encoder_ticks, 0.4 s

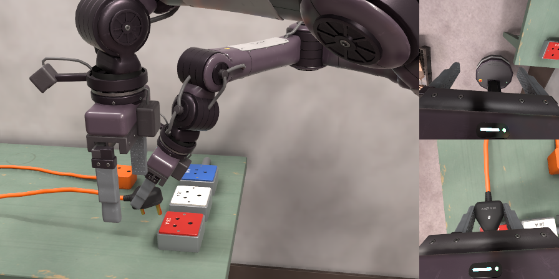R joints 88 41 -88 94 -72 -27 142, 623 -174 102, 51 -2 -86, -6 -100 -1, 51. L joints 133 12 -125 71 -84 47 138, 556 117 284, 0 0 -100, 0 -100 0, 110. Torso joints 676. Camera 368 669 603, 13 -90 -40, -99 -14 -1
3053,2511,1047,3118,1229,1745,3663,51,3564,2184,630,2860,1090,2579,3623,110,676

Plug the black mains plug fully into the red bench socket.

3008,2659,1031,3383,1312,1576,3682,41,3562,2183,628,2857,1090,2580,3622,110,676
